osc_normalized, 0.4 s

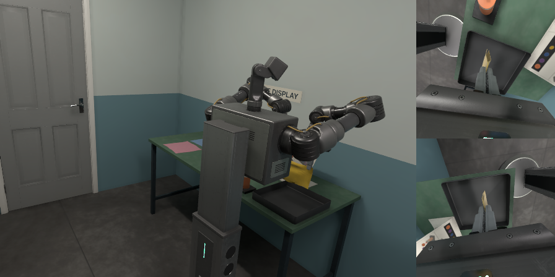R 426 -112 1083, 0 0 -100, -100 -3 0, 3. L 420 97 1082, 0 0 -100, 100 3 0, 3. Base. Camera -921 -796 1636, 64 71 -30, 76 -65 7

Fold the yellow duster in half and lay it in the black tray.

[0.113, -0.006, -0.040, 0.001, 0.000, -0.013, 0.92, 0.119, -0.008, -0.034, -0.001, -0.001, -0.015, 0.94, 0.000, 0.000, 0.000]
